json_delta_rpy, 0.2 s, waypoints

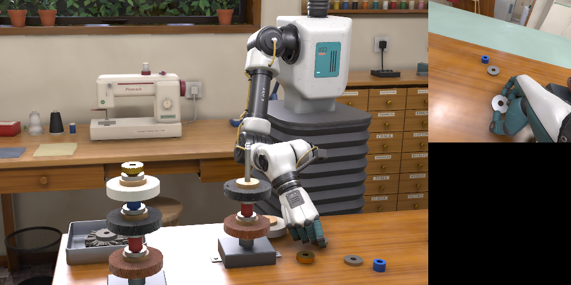R 569 -283 1, 11 39 -91, 96 -29 -1, 20, tips 17 22 106, 17 71 107, 6 44 66, -10 40 59, -21 40 53. Base. Camera 1610 -899 551, -92 31 -25, 32 95 0

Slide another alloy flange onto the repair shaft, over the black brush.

{"arm": {"position": {"x": 1.2, "y": -0.7, "z": 32.4}, "rotation": {"roll": 0.0, "pitch": -0.1, "yaw": 0.0}, "grip": 0.06, "thumb": {"thumb_x": 0.7, "thumb_y": 12.7, "thumb_z": -4.3}, "index": {"index_x": 1.8, "index_y": -12.0, "index_z": -4.4}, "middle": {"middle_x": 0.0, "middle_y": 0.0, "middle_z": -2.0}, "ring": {"ring_x": -0.1, "ring_y": 0.5, "ring_z": -1.2}, "little": {"little_x": 0.1, "little_y": 0.8, "little_z": -1.3}}, "base": {"forward": 0.1, "left": -0.1, "turn_left": 0.0}}
